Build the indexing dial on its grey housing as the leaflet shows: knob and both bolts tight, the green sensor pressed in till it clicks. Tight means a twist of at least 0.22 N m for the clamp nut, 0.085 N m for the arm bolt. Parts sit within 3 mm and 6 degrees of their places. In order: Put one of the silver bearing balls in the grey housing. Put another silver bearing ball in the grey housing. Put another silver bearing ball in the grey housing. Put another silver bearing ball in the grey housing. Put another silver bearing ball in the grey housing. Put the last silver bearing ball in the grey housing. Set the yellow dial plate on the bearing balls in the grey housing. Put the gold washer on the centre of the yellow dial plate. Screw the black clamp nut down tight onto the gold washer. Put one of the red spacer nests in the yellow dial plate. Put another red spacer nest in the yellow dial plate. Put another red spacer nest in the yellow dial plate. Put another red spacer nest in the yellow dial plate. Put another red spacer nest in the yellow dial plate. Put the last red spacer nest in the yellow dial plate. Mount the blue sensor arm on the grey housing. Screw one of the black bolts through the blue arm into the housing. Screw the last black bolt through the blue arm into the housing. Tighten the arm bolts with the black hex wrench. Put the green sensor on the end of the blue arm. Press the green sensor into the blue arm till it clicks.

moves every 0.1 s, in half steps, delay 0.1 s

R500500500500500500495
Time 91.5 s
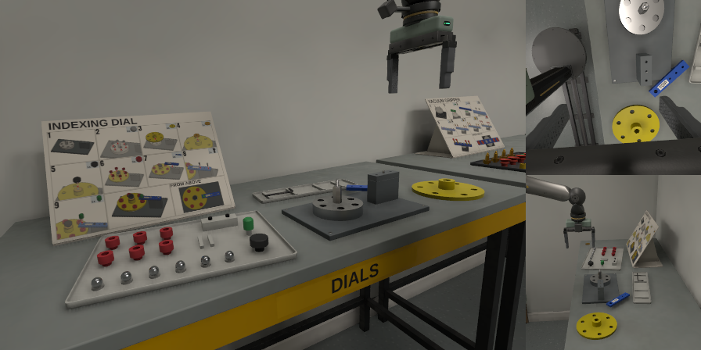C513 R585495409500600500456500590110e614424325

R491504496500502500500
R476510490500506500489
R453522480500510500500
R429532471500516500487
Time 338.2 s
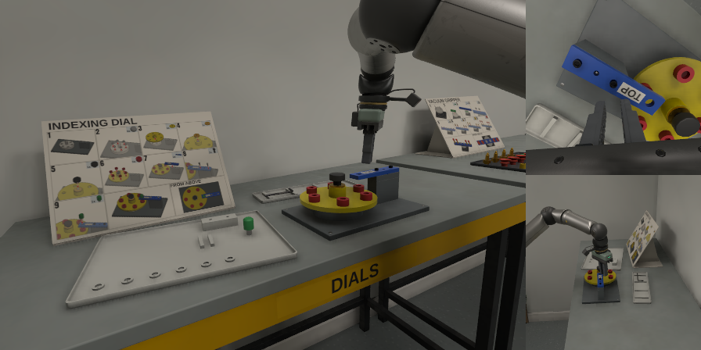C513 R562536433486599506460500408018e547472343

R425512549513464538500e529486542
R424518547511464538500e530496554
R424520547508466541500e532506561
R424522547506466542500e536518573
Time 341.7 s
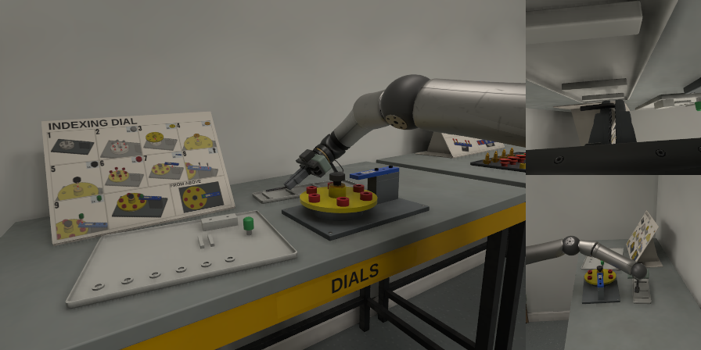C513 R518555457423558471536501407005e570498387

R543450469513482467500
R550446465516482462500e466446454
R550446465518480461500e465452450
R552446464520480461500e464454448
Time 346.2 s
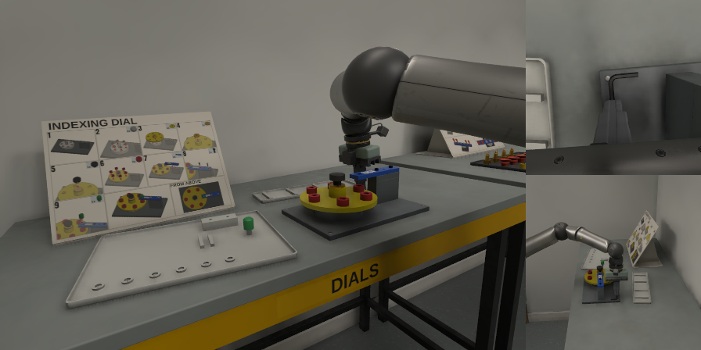C513 R569560448510599505545500411000e544494357

R500502500500500500516
hold
hold
hold
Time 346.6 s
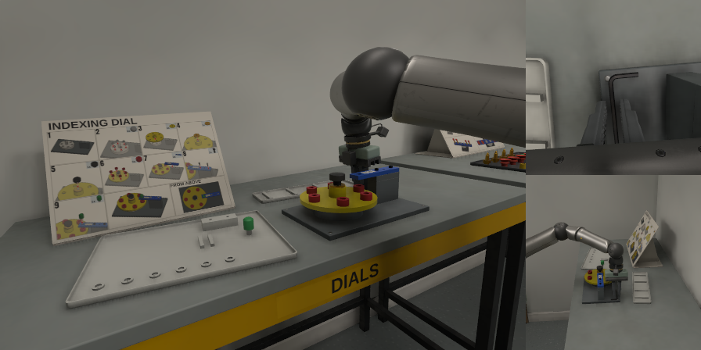C513 R569561448510599505545500410016e544494357

R500488500e498504501
R500470500
R498460501
R500454500
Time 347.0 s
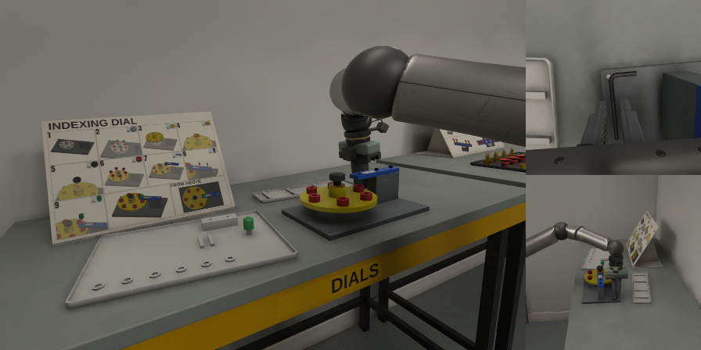C513 R569556448510599505545500411016e544493357

R500464500
R500484500
hold
hold
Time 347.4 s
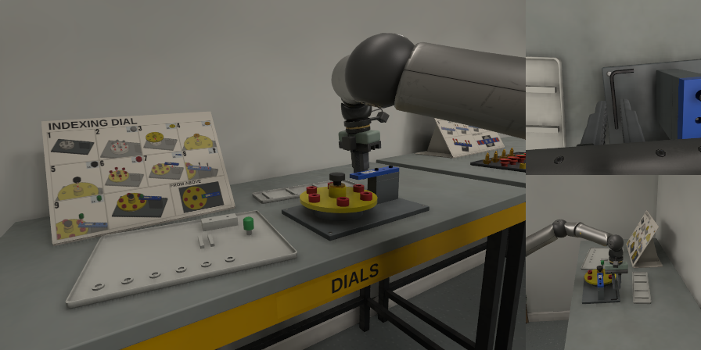C513 R569551448510599505545500410016e545489357

R502510501497500503500
R505524503496500507500
R507536504495498512500
R507542502494498514500e514508525
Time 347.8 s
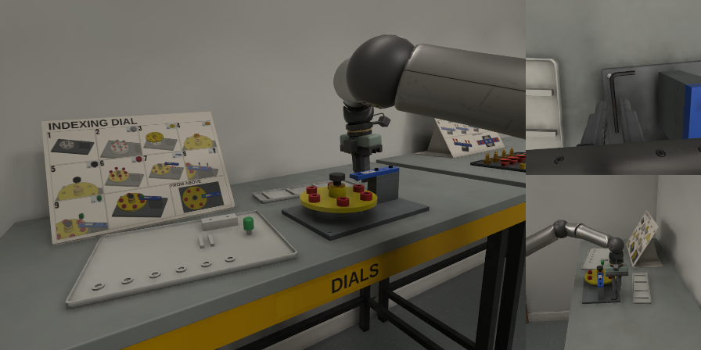C513 R570554449506600503545500411016e546490358

R505540503e508514519
R502530501499500504500e501514510
R500516500
R500506500500500500500
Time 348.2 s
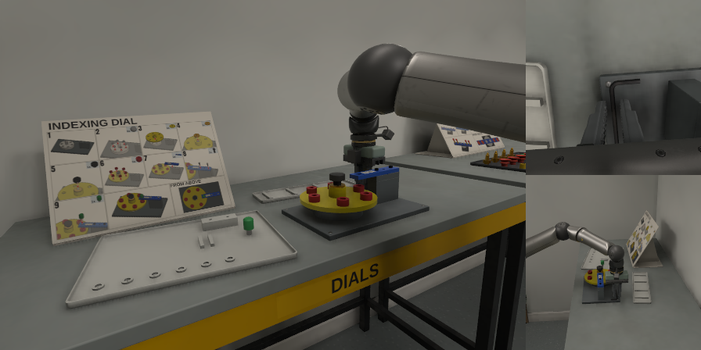C513 R571562449500600500545500411016e548492362

R500500500
R500500500500500500484
hold
hold
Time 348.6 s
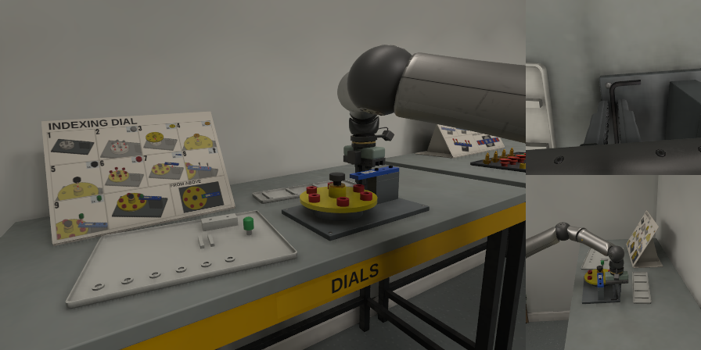C513 R571562449500600500546500411005e548492362

hold
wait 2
R500486500
R502472501500496500500
R513470509500480500500
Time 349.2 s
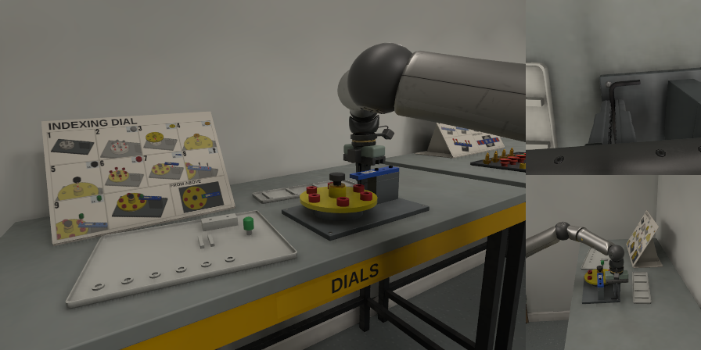C513 R571560449500600500546500411005e548492362

R528478517500460500500
R546494528500434500500e531490535
R557508538500412500500e538498545
R564516542500402500500e546498551
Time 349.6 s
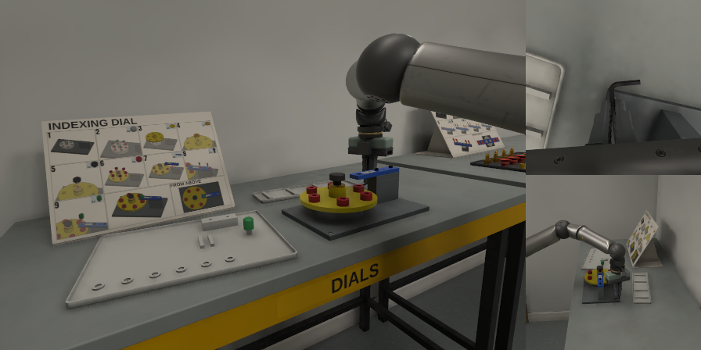C513 R578557454500600500576500435005e552488366

R564514542500402500500e550494550
R561514538500408500500e549498546
R554512536500418500500e545500539
R541510526500436500500e534502530
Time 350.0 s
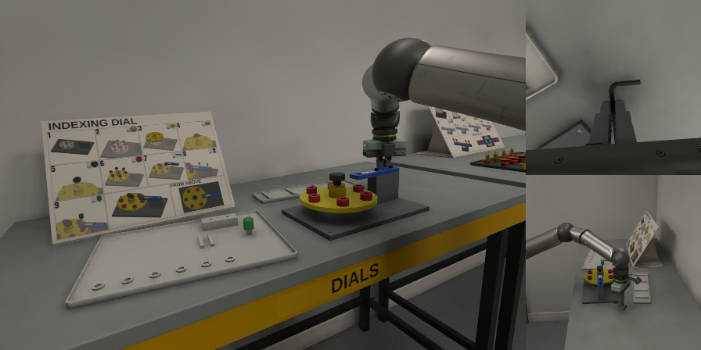C513 R592560463500600500600500501005e562487377

R526508517502458499500
R513510509502478499500
R505512503
R500516500
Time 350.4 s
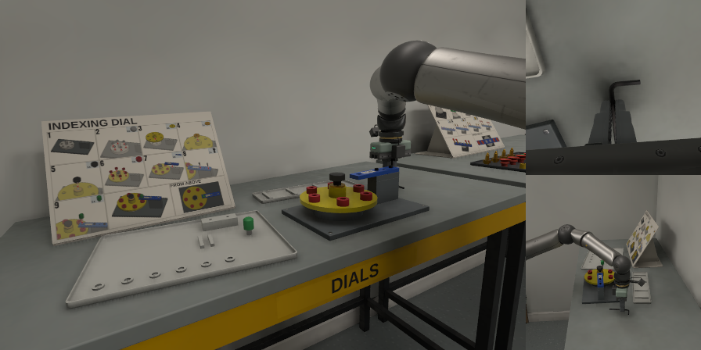C513 R597562466500600500596500529005e568488382

R498516499500500500511
R500510500
hold
R500500500
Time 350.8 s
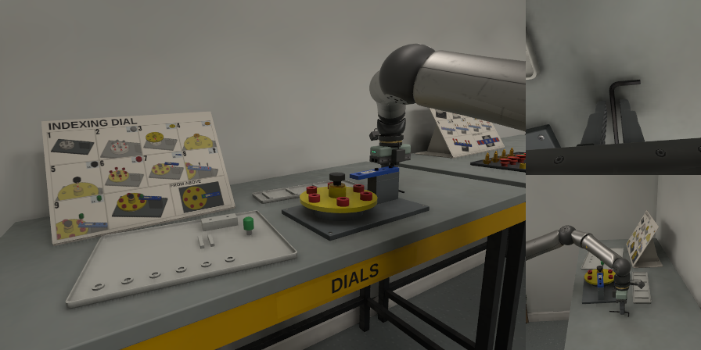C513 R597565466500600500596500529016e568489382

hold
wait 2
R500486500
R501472502
R501468504505490503500
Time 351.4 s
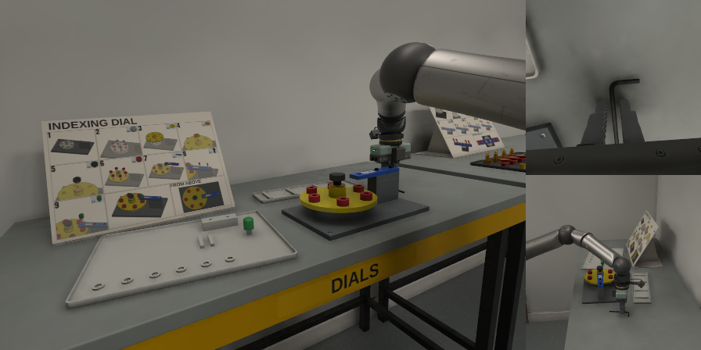C513 R597563466500600500596500529016e568488382

R504472507512478505500
R506480513519464509500e502470487
R507490517527452513500
R506496519528448517500
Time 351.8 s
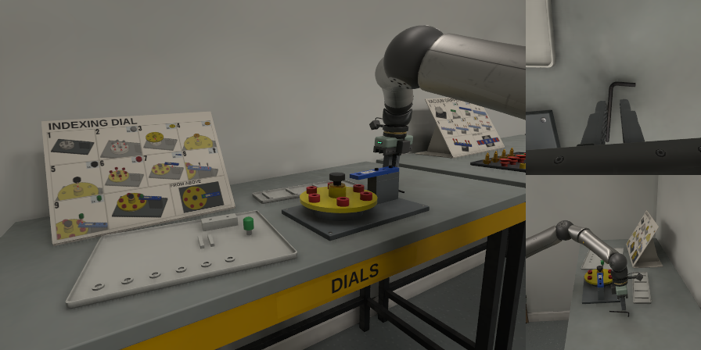C513 R598557469491599513585500552016e569480379

R505496517526448519500
R505496517525446522500e550468515
R504496513522446525500e559480524
R503494512519446528500e570490534
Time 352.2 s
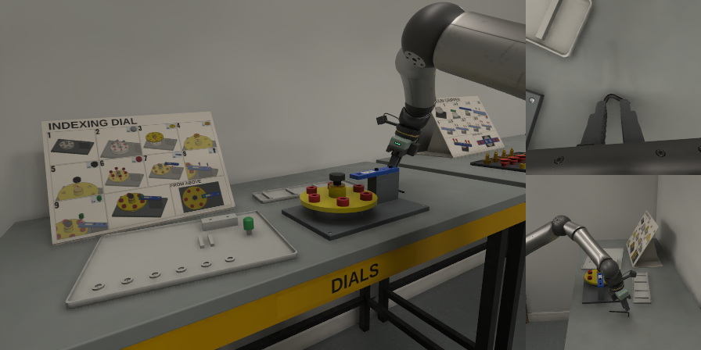C513 R598557473467592522557500582016e580473383

R505492511517446530500e576502540
R505494509513446532500
R504496507511444532500
R504494507508444533500
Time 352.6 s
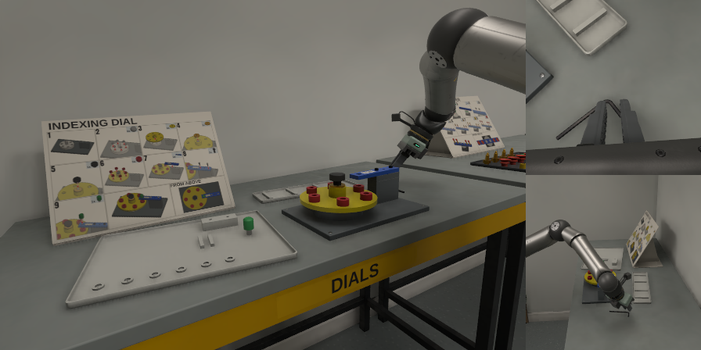C513 R599555475443581514524500597016e593474390

R506492505503446532500
R507494502499452532500
R508494500496458528500
R508494500495466520500
